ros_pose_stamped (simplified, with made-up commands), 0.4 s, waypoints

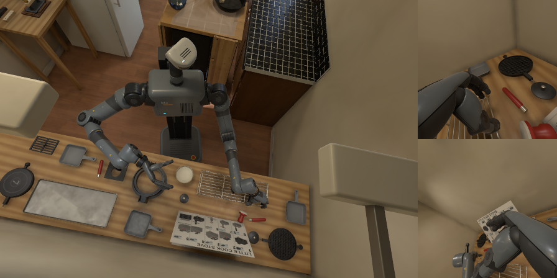R 495 -45 391, 3 100 -7, 97 -5 -22, 96, tips 17 -13 122, 29 106 123, 6 107 125, -18 107 121. L 659 450 119, 30 -5 -95, -22 -97 -2, 56, tips 17 -11 124, 27 -82 124, 6 -83 125, -13 -40 67. Base. Camera 694 18 1336, -36 13 -92, 9 99 11
right_pose: {position: {x: 0.4955, y: -0.0451, z: 0.3912}, orientation: {x: -0.581, y: -0.446, z: -0.433, w: 0.525}}
right_gripper: {position: 0.0960}
right_thumb: {thumb_x: 0.0168, thumb_y: -0.0127, thumb_z: 0.1219}
right_index: {index_x: 0.0291, index_y: 0.1060, index_z: 0.1235}
right_middle: {middle_x: 0.0056, middle_y: 0.1070, middle_z: 0.1246}
right_ring: {ring_x: -0.0180, ring_y: 0.1068, ring_z: 0.1211}
left_pose: {position: {x: 0.6587, y: 0.4495, z: 0.1190}, orientation: {x: 0.982, y: -0.112, z: 0.153, w: 0.009}}
left_gripper: {position: 0.0557}
left_thumb: {thumb_x: 0.0167, thumb_y: -0.0106, thumb_z: 0.1235}
left_index: {index_x: 0.0268, index_y: -0.0824, index_z: 0.1243}
left_middle: {middle_x: 0.0056, middle_y: -0.0832, middle_z: 0.1246}
left_ring: {ring_x: -0.0131, ring_y: -0.0401, ring_z: 0.0668}
base: {forward: 0.0000, left: 0.0000, turn_left: 0.000}

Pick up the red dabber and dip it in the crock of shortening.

right_pose: {position: {x: 0.4956, y: -0.0454, z: 0.3912}, orientation: {x: -0.580, y: -0.446, z: -0.433, w: 0.526}}
left_pose: {position: {x: 0.7050, y: 0.3843, z: 0.0870}, orientation: {x: 0.973, y: -0.228, z: 0.035, w: 0.005}}
left_thumb: {thumb_x: 0.0168, thumb_y: -0.0106, thumb_z: 0.1235}
left_index: {index_x: 0.0271, index_y: -0.0820, index_z: 0.1241}
left_middle: {middle_x: 0.0056, middle_y: -0.0834, middle_z: 0.1242}
left_ring: {ring_x: -0.0132, ring_y: -0.0398, ring_z: 0.0671}
